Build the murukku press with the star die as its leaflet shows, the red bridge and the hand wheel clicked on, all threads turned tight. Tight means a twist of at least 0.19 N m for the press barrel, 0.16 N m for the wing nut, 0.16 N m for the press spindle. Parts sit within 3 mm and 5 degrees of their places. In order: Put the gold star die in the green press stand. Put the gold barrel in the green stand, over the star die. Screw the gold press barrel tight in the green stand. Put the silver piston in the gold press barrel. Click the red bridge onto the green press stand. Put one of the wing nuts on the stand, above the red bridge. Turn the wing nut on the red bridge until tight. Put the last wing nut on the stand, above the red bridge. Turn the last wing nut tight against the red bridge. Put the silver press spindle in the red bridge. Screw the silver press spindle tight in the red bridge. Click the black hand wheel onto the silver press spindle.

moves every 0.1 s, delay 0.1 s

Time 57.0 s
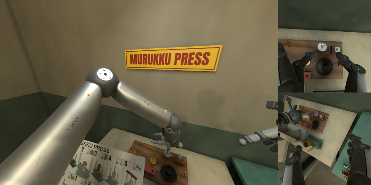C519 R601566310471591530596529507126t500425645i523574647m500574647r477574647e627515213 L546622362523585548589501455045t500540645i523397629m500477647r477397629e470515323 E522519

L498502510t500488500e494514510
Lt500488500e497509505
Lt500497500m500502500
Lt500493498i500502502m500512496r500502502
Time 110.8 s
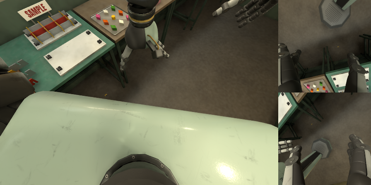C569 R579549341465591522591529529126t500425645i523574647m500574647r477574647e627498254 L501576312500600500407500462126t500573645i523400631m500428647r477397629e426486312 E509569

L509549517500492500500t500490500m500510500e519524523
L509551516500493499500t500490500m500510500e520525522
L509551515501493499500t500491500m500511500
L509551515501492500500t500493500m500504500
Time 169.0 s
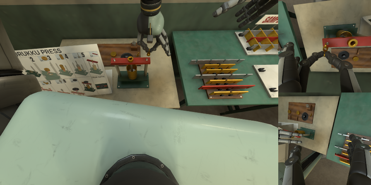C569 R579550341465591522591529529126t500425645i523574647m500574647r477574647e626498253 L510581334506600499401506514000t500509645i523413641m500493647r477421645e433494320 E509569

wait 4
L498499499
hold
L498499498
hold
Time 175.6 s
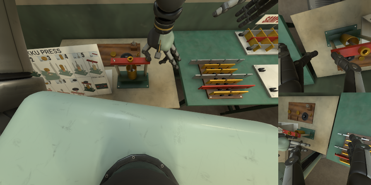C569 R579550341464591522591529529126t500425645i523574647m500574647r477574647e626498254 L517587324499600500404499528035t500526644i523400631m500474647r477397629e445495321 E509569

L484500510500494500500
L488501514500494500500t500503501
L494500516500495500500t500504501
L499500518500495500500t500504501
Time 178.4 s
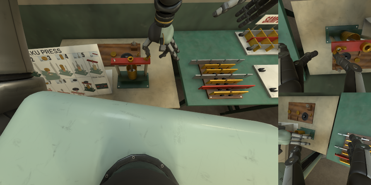C569 R579550341465591522591529529126t500425645i523574647m500574647r477574647e626498253 L519588332498600500401498512041t500533646i523400631m500474647r477397629e448494320 E509569

L496500482t500494499
L490499484
L484500488
L482500494e485498499
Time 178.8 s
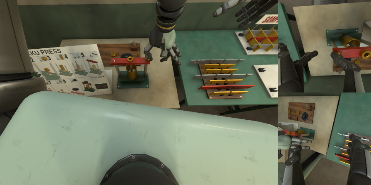C569 R579550341464591522591529529126t500425645i523574647m500574647r477574647e626498253 L518588326498600500401498513033t500525644i523400631m500474647r477397629e447494320 E509569

L482500501
L483500507t500504501
L487500512t500505501
L492500515t500506501
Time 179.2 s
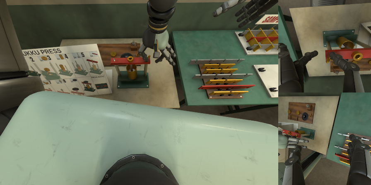C569 R579550341464591522591529529126t500425645i523574647m500574647r477574647e626498254 L512588326499600500401499513031t500523644i523400631m500474647r477397629e441494320 E509569

L499500517t500506501
L505500516t500505501
L511500511
L515500505
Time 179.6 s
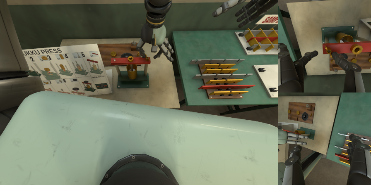C569 R579550341465591522591529529126t500425645i523574647m500574647r477574647e627498254 L512588333498600499401498512038t500530645i523399631m500474647r477397629e442494321 E509569

L515499498t500498500
L514499493
L510499488t500495499
L505500484t500494499e505498498
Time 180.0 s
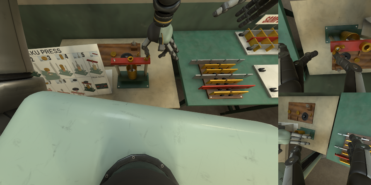C569 R579550341465591522591529529126t500425645i523574647m500574647r477574647e626498253 L518588333498600500401498512041t500533646i523399631m500474647r477397629e448495320 E509569

L499500482t500493499
L494499482
L487499486t500497499
L483500491
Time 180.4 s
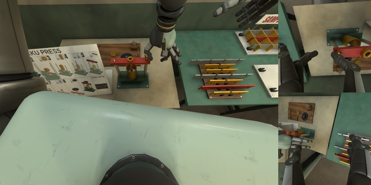C569 R579550341464591522591529529126t500425645i523574647m500574647r477574647e626498253 L519588327498600500401498513034t500526645i523399631m500474647r477397629e448494320 E509569

L482500497t500501500
L482500503t500503501
L485500509t500504501
L489500513t500506502
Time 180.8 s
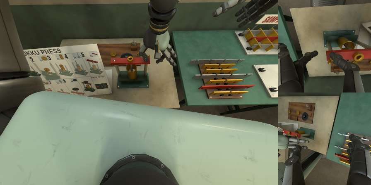C569 R579550341464591522591529529126t500425645i523574647m500574647r477574647e626498254 L513588326498600500401499513031t500523644i523399631m500474647r477397629e442494320 E509569

L494500513t500506502
L496500510t500503501i500498498m500503500
L495500504m500506500
L493499500t500499500
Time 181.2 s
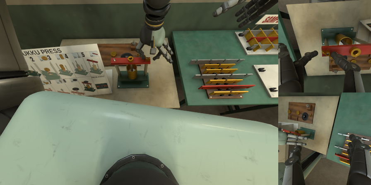C569 R579550341465591522591529529126t500425645i523574647m500574647r477574647e626498254 L510588330498600499401498512035t500528645i523399631m500474647r477397629e440495321 E509569

L494499498t500498499m500502499
Lt500493498i500499499m500507497r500502502
Lt500489497i500502502m500512495r500506505
Lt500498501i500497497m500501501r500500499
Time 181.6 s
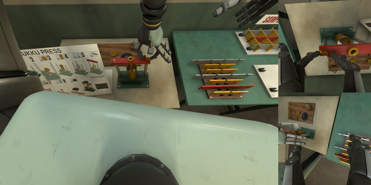C569 R579550341465591522591529529126t500425645i523574647m500574647r477574647e626498254 L509588330498600500401498512027t500525645i523400632m500480646r477397629e438495321 E509569

Lt500501501m500496502r500498498
L499499499500501500500t500500501i500497497m500500501r500498499
L498499499500507500500t500494498i500501501m500509497r500503503e501497498
L498500500500514499500t500491497i500504503m500514495r500506505
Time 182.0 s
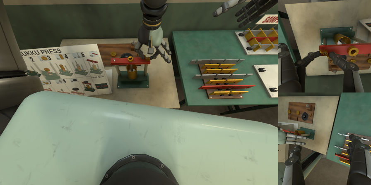C569 R579550341465591522591529529126t500425645i523574647m500574647r477574647e626498254 L509588330498600500401498513022t500522645i523401632m500483646r477398629e438495321 E509569

L499500499500518499500t500499501i500496496m500495502r500499499
L499499499500518500500m500491503r500496497
L499499499500518500500t500502501m500489503
L500499500500519500500t500502501m500495501
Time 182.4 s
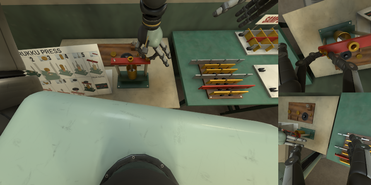C569 R579550341465591522591529529126t500425645i523574647m500574647r477574647e626498254 L508588330499600500407499536018t500520645i523400631m500484646r477399631e438493320 E509569

L499499500500519500500m500499500e502495496
L499500500500519500500m500501500
L499500500500518500500m500502500
L500499499500518499500
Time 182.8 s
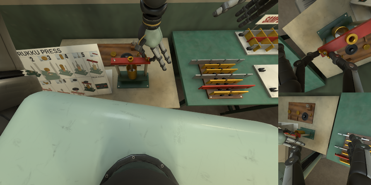C569 R579550341464591522591529529126t500425645i523574647m500574647r477574647e626498254 L508588330498600500421499561024t500521646i523398629m500480647r477398630e439491318 E509569

L500499499500518499500
L500500500500519500500t500499499
L500500500500519500500
L500499500500519499500t500498499e502495496
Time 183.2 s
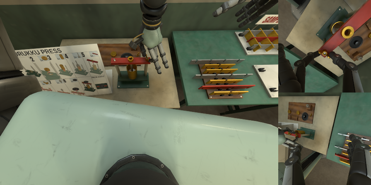C569 R579549341465591522591529529126t500425645i523574647m500574647r477574647e627498254 L508588330498600499440499580024t500522646i523398629m500481647r477398630e439491317 E509569

L500499500500519499500m500501499
L501499499501518500500
L501500499500514500500t500497499
L501499499500510500500
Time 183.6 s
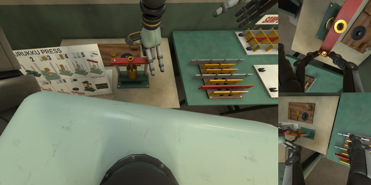C569 R579550341465591522591529529126t500425645i523574647m500574647r477574647e627498254 L508588330498600500463500593025t500522645i523398629m500479647r477398630e440489316 E509569

L499499499500498500500m500503499
Lt500496499
Lm500504499
hold
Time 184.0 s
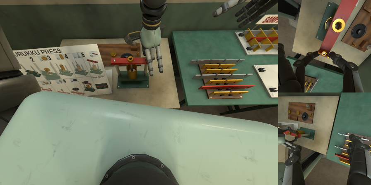C569 R579550341465591522591529529126t500425645i523574647m500574647r477574647e626498254 L508588330498600500466500594024t500522645i523398629m500479647r477398630e439489316 E509569

Lt500496499m500504499
hold
L500499499500504500500m500504499
L500499499500507500500m500505499
L500499498500508500500
L500499498500508500500t500495499
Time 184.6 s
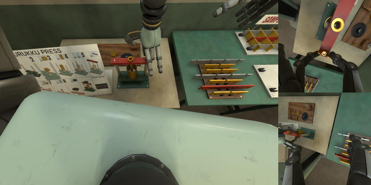C569 R579550341465591522591529529126t500425645i523574647m500574647r477574647e626498253 L508588330498600500470500595024t500522645i523398629m500479647r477398630e440488316 E509569

L499499499500499500500
Lm500506499
Lt500494498
hold
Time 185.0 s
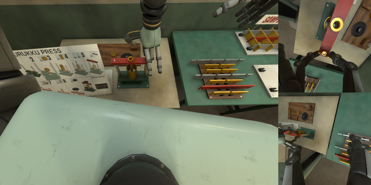C569 R579550341465591522591529529126t500425645i523574647m500574647r477574647e626498253 L508588330498600500471500596024t500521645i523398629m500480647r477398630e440488316 E509569

hold
L499499499500484500500t500496498m500505498
L499498499501470500500t500498498m500503498
L499494499501481500500m500501499
L499489499500498500500t500502500m500496500
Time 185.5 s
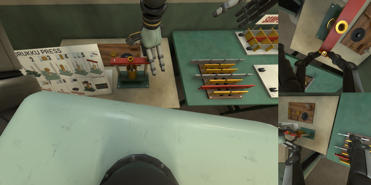C569 R579550341464591522591529529126t500425645i523574647m500574647r477574647e626498253 L508588331498600500451499587018t500519644i523398629m500483646r477398630e439490317 E509569

L499486500500495500500t500504501m500495501
L500486505500483500500t500501501m500500501e501496497
L504493520500482499500t500498501m500503501e507501501
L508501537500486499500m500504500
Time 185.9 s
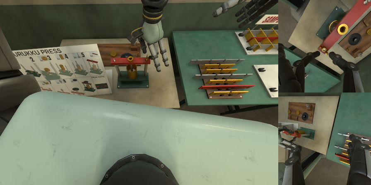C569 R579550341465591522591529529126t500425645i523574647m500574647r477574647e626498254 L508583331498600500439499579023t500521644i523398629m500480646r477398630e439488316 E509569

L507513546499488498500t500499500m500503499
L502523547499487498500t500495498i500503503m500508497r500501500
L494532543500487498500t500501500i500499500m500500501r500499499
L488537538500487497500t500497499i500501501m500504499r500499499
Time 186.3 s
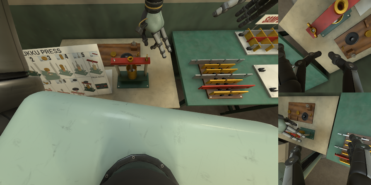C569 R579550341464591522591529529126t500425645i523574647m500574647r477574647e626498254 L512588350500600498424502565015t500518644i523398629m500485645r477399631e444495320 E509569

L485540535500488497500t500494498i500504504m500509497r500501500e498529518
L484540534500490498500t500502501i500500499m500499501r500497497e501527515
L486540535500492499500t500501502i500497497m500495502
L486539536500494499500r500497498
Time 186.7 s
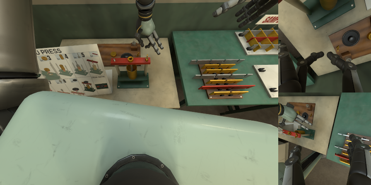C569 R579550341465591522591529529126t500425645i523574647m500574647r477574647e627498253 L507605366504600497414505550006t500515643i523401633m500491644r477403634e444507328 E509569

L485538536t500501501r500497498
L485535533501499499500r500496496e507536512
L488527525e506531509
L491518516r500496496e505523506
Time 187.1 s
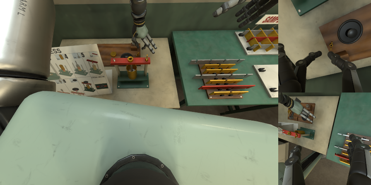C569 R579550341465591522591529529126t500425645i523574647m500574647r477574647e626498253 L501622381505600497411506545015t500518645i523398629m500485647r477400632e447521333 E509569

L495509508r500496496e504516504
L497504503e502510502
L498501500e502506501
L499500500
